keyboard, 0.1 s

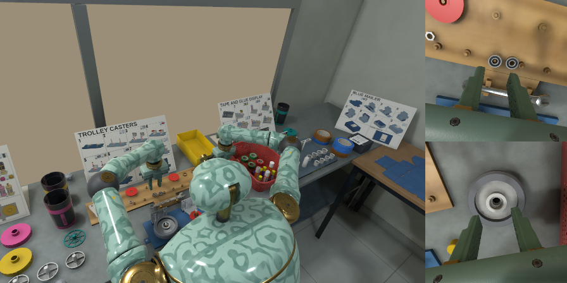R 131 842 975, -1 100 0, 84 0 54, 40. L -174 845 811, 0 100 -1, 84 1 55, 31. Base. Camera 926, 6 58 81, 99 -10 0

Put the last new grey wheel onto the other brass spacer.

R> f1 w1
